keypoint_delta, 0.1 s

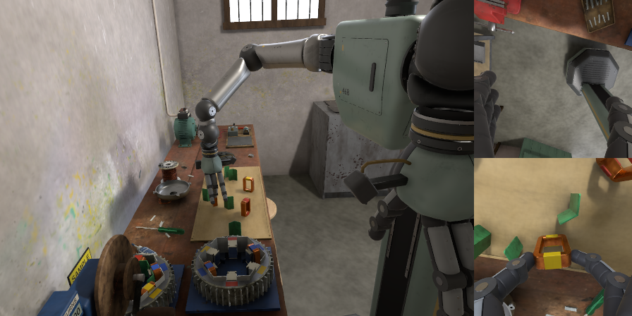R -115 564 1058, 0 100 -2, 28 -2 -96, 40, tips 0 -30 145, 23 104 128, 0 27 146, -23 100 131. L 186 249 268, 0 100 0, -16 0 99, 126, tips 0 76 145, 23 -74 147, 0 -74 147, -23 -74 147. Base. Camera 649, -2 38 93, 100 4 0

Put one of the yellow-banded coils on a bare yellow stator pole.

R500469499504499486496500515t500516496i500500500m500476492r500503497 L501500500499500500499500500 B500500500
